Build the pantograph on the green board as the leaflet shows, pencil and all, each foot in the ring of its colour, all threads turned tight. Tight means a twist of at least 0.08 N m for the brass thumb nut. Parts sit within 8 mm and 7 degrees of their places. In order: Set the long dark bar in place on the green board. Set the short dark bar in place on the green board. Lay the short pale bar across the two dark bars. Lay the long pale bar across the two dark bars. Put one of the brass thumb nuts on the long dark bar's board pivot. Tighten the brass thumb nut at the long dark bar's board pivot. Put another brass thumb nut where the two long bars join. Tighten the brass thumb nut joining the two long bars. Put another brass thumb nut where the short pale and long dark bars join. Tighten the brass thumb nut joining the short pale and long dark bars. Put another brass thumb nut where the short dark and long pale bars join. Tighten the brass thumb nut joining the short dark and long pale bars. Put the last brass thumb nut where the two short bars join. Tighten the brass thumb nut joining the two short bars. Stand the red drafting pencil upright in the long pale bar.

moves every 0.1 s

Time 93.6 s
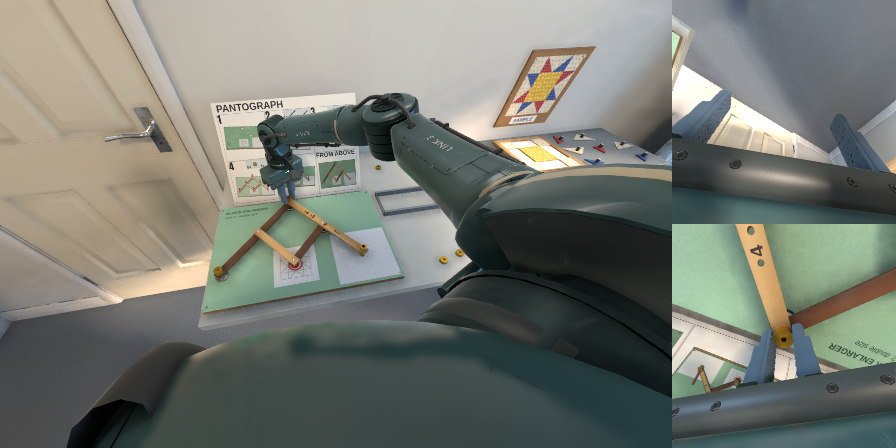C549 R460619383500600499432500427020e519541343 L363550256500600500418500443110e373516185 E465549

hold
R500501500
hold
R500501500500503500500
R500501500500523500500
R500501500500544500500
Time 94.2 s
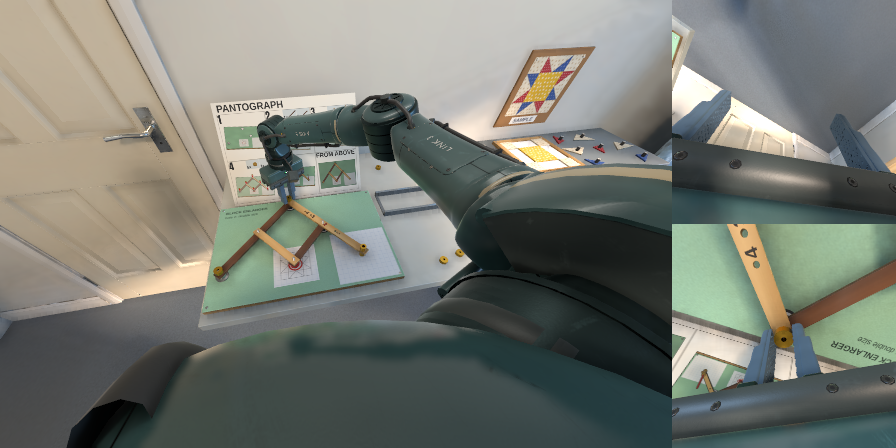C549 R460619383500600499422500437020e519541343 L363550256500600500418500443110e373516185 E465549

R500501500500554500500
R500501500500556500500
R500501500500557500500
R500501500500557501500e499496501
